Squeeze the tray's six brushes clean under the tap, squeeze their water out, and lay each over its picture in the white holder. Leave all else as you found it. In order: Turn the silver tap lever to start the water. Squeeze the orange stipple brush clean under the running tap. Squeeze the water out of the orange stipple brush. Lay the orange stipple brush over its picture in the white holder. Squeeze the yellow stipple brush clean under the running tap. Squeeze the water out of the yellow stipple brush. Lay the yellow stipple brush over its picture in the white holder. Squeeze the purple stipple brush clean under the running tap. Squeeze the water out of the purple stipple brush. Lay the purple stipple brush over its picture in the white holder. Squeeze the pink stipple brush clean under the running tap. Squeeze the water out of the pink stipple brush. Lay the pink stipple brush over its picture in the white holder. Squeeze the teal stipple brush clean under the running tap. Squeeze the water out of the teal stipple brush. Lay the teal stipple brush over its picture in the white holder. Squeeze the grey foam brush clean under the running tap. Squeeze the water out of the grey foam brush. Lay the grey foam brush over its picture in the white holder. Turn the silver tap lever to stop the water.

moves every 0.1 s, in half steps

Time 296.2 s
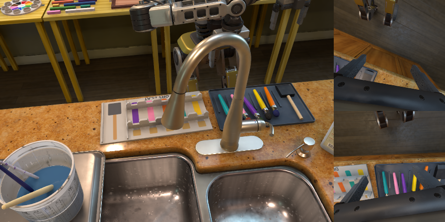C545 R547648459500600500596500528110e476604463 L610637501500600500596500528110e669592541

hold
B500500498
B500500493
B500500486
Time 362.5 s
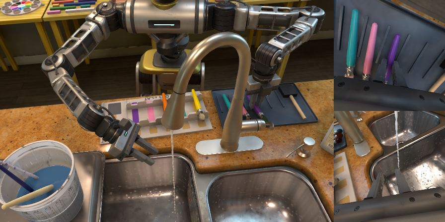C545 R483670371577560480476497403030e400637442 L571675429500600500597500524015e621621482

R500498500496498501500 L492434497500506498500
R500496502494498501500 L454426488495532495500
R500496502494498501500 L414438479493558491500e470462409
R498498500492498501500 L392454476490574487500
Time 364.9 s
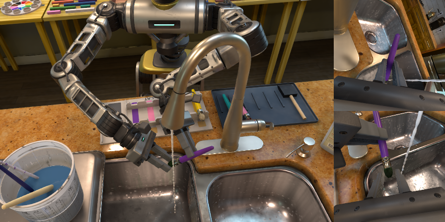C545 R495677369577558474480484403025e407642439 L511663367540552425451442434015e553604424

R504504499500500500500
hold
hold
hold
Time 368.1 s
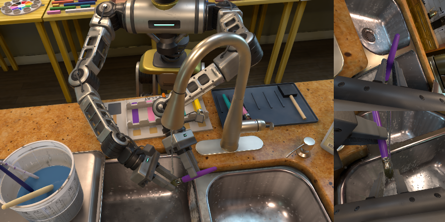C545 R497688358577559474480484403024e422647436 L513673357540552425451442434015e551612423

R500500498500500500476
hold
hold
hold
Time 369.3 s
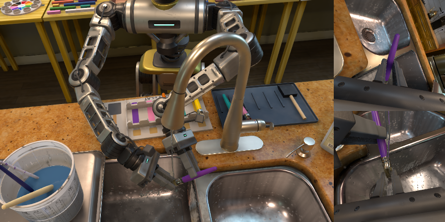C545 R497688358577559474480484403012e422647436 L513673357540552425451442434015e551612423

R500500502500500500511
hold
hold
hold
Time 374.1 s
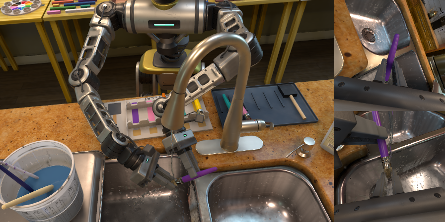C545 R497688358577559474480484403013e422646436 L513673357541552425451442434015e551612423

R500500500500500500511
hold
hold
hold
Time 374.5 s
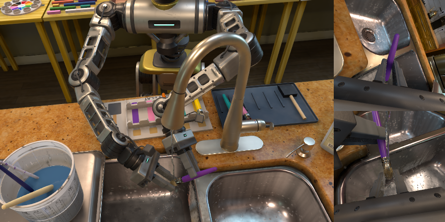C545 R497688358577559474480484403024e422646436 L513673357540552425451442434015e551612423

R500500500500500500476
hold
hold
hold
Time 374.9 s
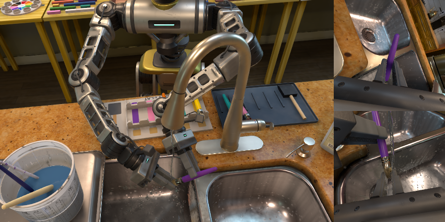C545 R497688358577559474480484403012e422647436 L513673357540552425451442434015e551612423

R501496504 L499496504
R497478523 L497478523
R494458543 L493458541
R493452549e435470513 L493452549e509460507
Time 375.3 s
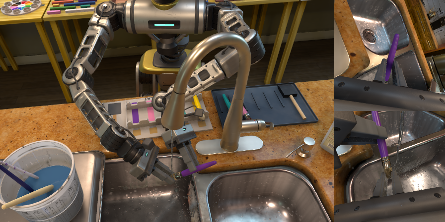C545 R497683363576559474479484404012e414645437 L513669362540552425452442434015e552609423

R496460543500498500512 L494460543
R498478527 L495478525
hold
hold
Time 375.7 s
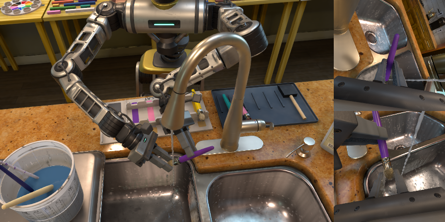C545 R496678369577559474480483403024e408641439 L511663368540552425451442434015e553604424

hold
R500500500
hold
hold
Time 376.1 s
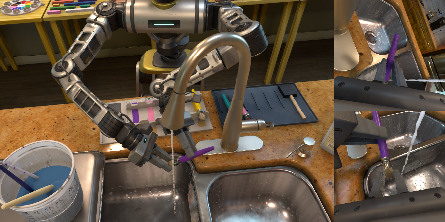C545 R496678369577559474480484403024e408641438 L511663367540552425451442434015e553604424

R500500500500500500476
hold
hold
hold
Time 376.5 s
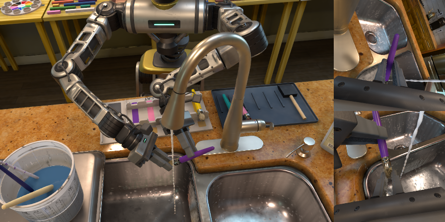C545 R496678369577559474480484403013e408641439 L512663367541552425451443434015e553604424

R500500500500500500511
hold
R500500500
hold
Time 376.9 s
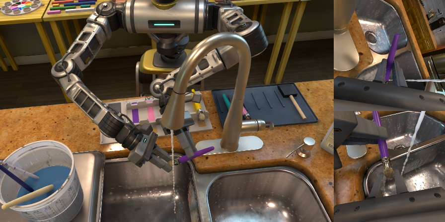C545 R496678369577559474480484403024e408641439 L511663367540552425451442434015e553604424

R500500500500500500476
hold
hold
hold
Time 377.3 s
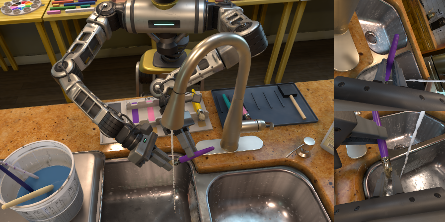C545 R496678369577559474480484403012e408641439 L512663367540552425451443434015e553604424

hold
hold
R500500500500500500511
hold
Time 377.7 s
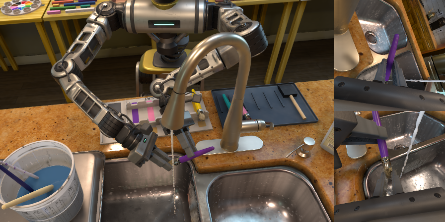C545 R496678369577559474480484403018e408641439 L512663367540552425451442434015e553604424

hold
hold
R500500500500500500477
hold
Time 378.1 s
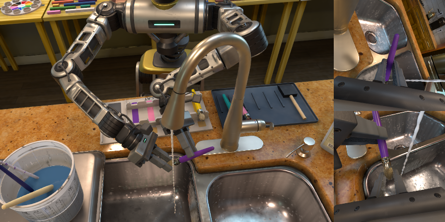C545 R496678369576559474480484403013e408641439 L512663367540552425451442434015e553604424

hold
hold
hold
hold
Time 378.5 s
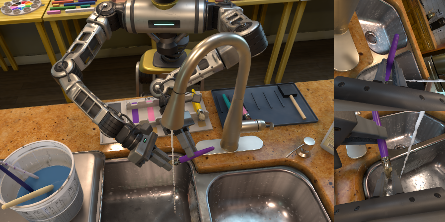C545 R496678369576559474479484404012e408641439 L512663367541552425452442434015e553604424

hold
R500500500500498500518
hold
L500500500
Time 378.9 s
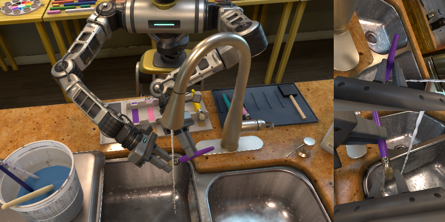C545 R496678369577559474480483403030e408641438 L511663367540552425452442434015e553604424

hold
R492494503
R475480509
R457466508 L499492506503496506500
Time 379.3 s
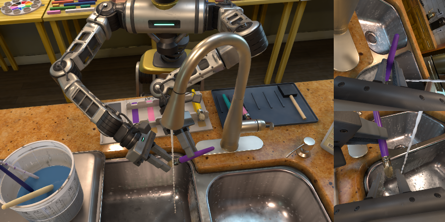C545 R493676369577559474480484403030e405640439 L512663367540552425451442434015e553604424

R447456495 L498480518507486521500
R449456481 L494468531513476539500
R462468473 L486464546517464550500
R479482477 L478468558518454556500
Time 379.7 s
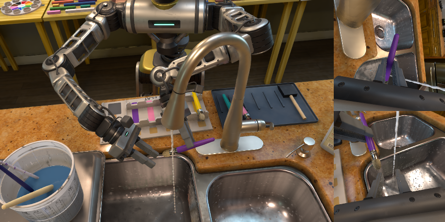C545 R483668366577559474480484403030e401636441 L510657374537568436479439423015e558602425

R492492487 L464480565520448556500e506500501
L455494571519446552500e490504497
L446502576519442548500
L442506576520440546500
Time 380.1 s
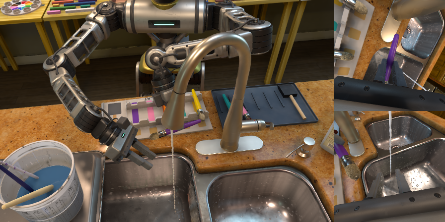C545 R482667365577559474480484403030e402636440 L501655389527588460534453419015e557603425

R500500500 L440506577520438544500
L438506579517434538500
L438506579518430532500e473514496
L436506577518428528500
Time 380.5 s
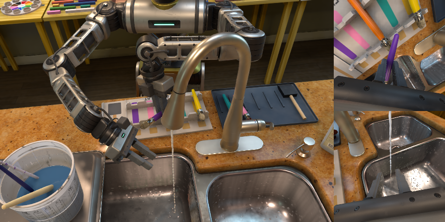C545 R482667365577559474480484403030e402636440 L487656406514598483579479442015e552608423

L433510572517426524500
L427516560517426520500
L424524547514428514500
L428526532512436511500
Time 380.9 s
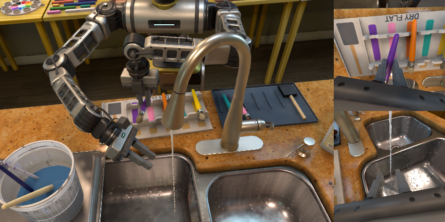C545 R482667365577559474480484403030e402636440 L472660419504600499599496491015e542612423

L444522520509450507500
L465514511505468505500
L484508504502486502500
L496502501
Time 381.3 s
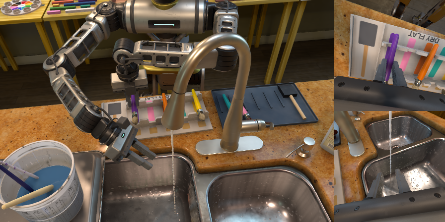C545 R482667365577559474480484403030e402636440 L463663422500600504599500516015e535615423

hold
hold
L500516502e502500500
L501532504498502502500
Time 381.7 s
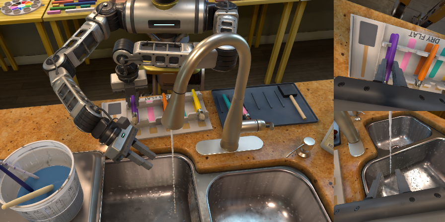C545 R482667365577559474480484403030e402636440 L463664422500600504599499516015e535615423

L500534502
L502526500500502500512
hold
L500504500
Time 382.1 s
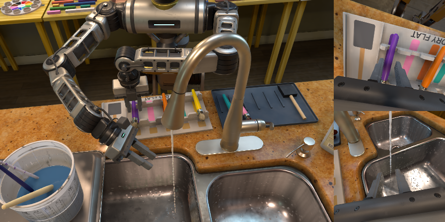C545 R482667365577559474480484403030e402636440 L464670422499600504599500515027e536617423

hold
hold
hold
L502470500
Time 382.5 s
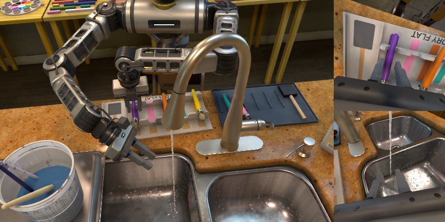C545 R482667365577559474480484403030e402636440 L463670422499600504599500515027e536618423

L510444499
L548444500500498500500
L589462504
L616480505498498500500e611492499
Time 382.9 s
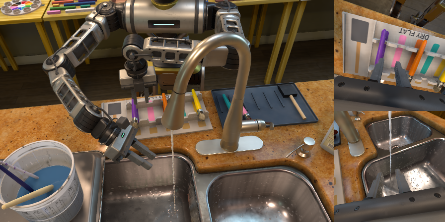C545 R482667365577559474480484403030e402636440 L473660423499600504599500516027e546613423

L622494508498498500500e622494510
L624502507
L626506507500498498500
L626504507500498498500
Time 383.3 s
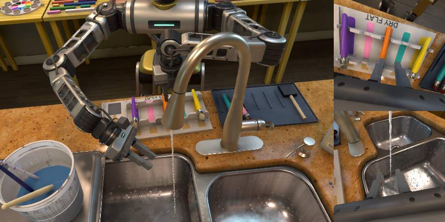C545 R482667365577559474480484403030e402636440 L500659424499600502598501517027e572614427

L626504509498498498500
L626504509
L626504507500498498500
L626504507500498498500
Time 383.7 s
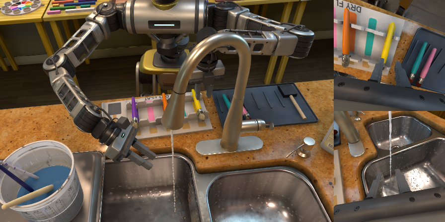C545 R482667365577559474480484403030e402636440 L527660426499600501598501519027e597617441

L624506507500498498500
L618514508500498498500e579508604
L606524508500498498500
L579528505
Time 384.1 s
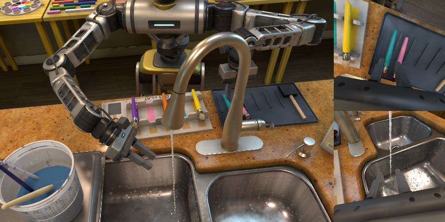C545 R482667365577559474480484403030e402636440 L552663428500600500598500520027e614619463

L551530503
L524520501
hold
hold
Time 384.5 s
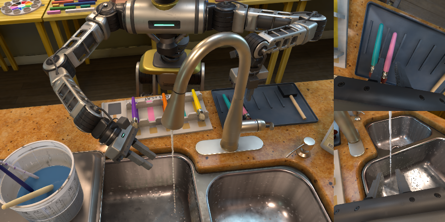C545 R482667365577559474480484403030e402636440 L559667428500600500598500520027e617621470

hold
hold
hold
hold
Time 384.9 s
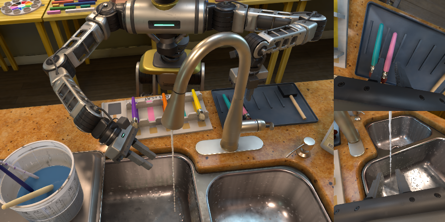C545 R482667365577559474480484403030e402636440 L559667428500600500598500520027e617621470

hold
hold
hold
hold
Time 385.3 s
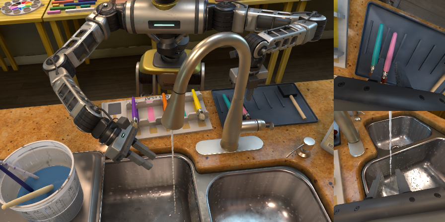C545 R482667365577559474480484403030e402636440 L559667428500600500598500520027e617621470

hold
hold
hold
hold
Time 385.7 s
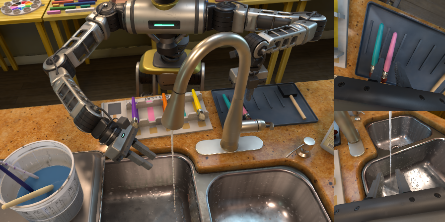C545 R482667365577559474480484403030e402636440 L559667428500600500598500520027e617621470

hold
hold
hold
hold
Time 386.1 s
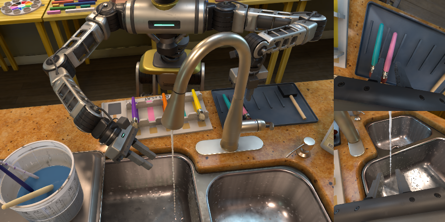C545 R482667365577559474480484403030e402636440 L559667428500600500598500520027e617621470

hold
hold
hold
hold
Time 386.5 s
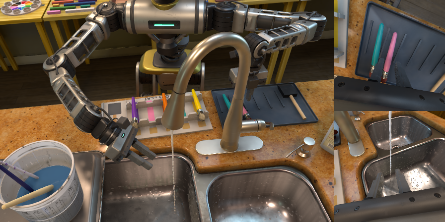C545 R482667365577559474480484403030e402636440 L559667428500600500598500520027e617621470

hold
hold
hold
hold
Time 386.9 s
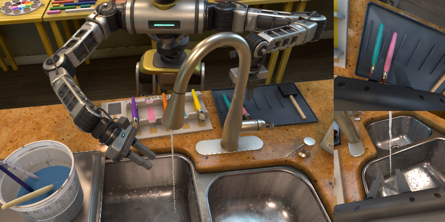C545 R482667365577559474480484403030e402636440 L559667428500600500598500520027e617621470

L504520499500500500505
L506538501
L506540503500498502500
L502532502
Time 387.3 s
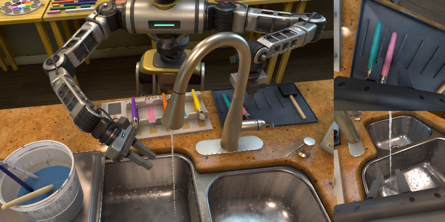C545 R482667365577559474480484403030e402636440 L560673428500600500598500521032e618622471

L500520500498500500500
L500508500
L500502500
hold
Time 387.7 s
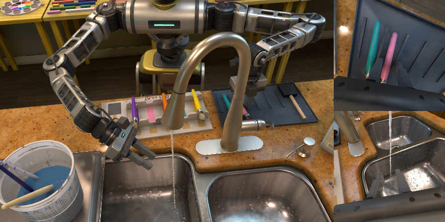C545 R482667365577559474480484403030e402636440 L560675428500600499598500521032e618623472

L500500500500500500468
hold
hold
hold
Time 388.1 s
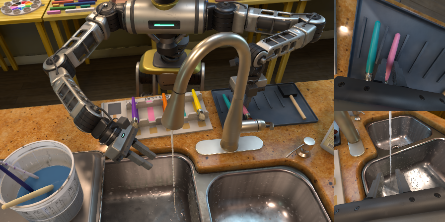C545 R482667365577559474480484403030e402636440 L560675428500600499598500521015e618623472

hold
hold
L500470500
L494440501500500502500
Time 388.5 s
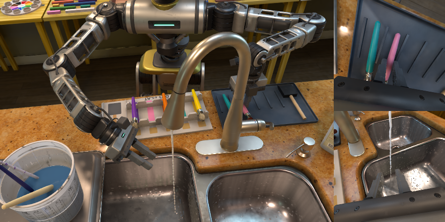C545 R482667365577559474480484403030e402636440 L560673428500600499598500521015e618622472

L464424501499502510500
L429428499499502520500
L395456500498504531500
L373486499497504539500e477494453
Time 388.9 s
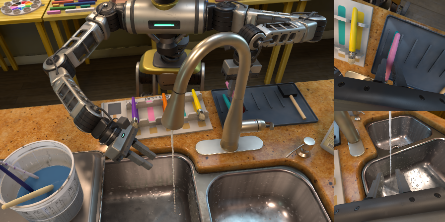C545 R482667365577559474480484403030e402636440 L546659428486599498597514519015e615620465

L363500500495504541500
L363500500496504543500
L367502502495506541500
L381504500497504539500
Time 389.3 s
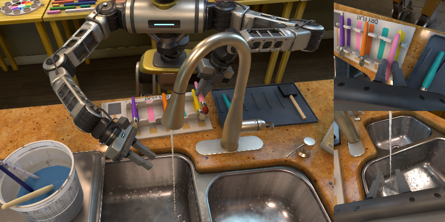C545 R482667365577559474480484403030e402636440 L517659428458591496589542515015e608621453

L415514501498502529500
L454524500498502516500
L480518501
L494508499498500502500
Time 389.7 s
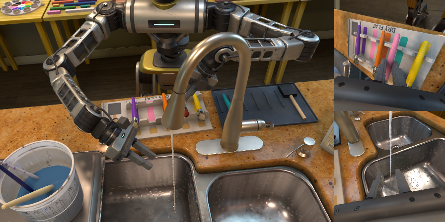C545 R482667365577559474480484403030e402636440 L505663428446584496583554513015e604626448

L500502500
hold
L500502500
L500518500e502500502
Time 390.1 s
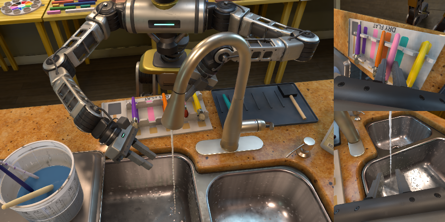C545 R482667365577559474480484403030e402636440 L505663428445584496583555513015e604626448

L502532500
L502532500500498500500
L500526502502498500510
L500514502500500500500
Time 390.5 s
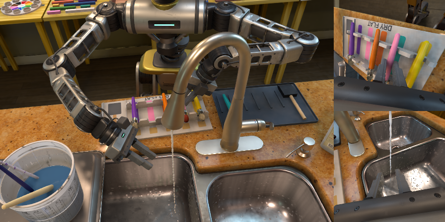C545 R482667365577559474480484403030e402636440 L505669429445584496583555514021e605628449

L500504500
hold
L500500500501500496500
L500502498502500484500
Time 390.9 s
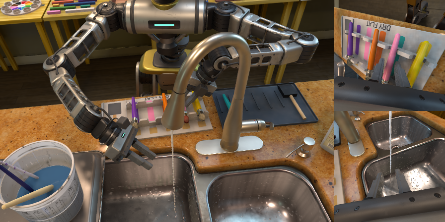C545 R482667365577559474480484403030e402636440 L505670429446584496583554514025e604628449

L500502498502500469500
L500502500502500455500
L500502500503498447500
L500502500503498445500
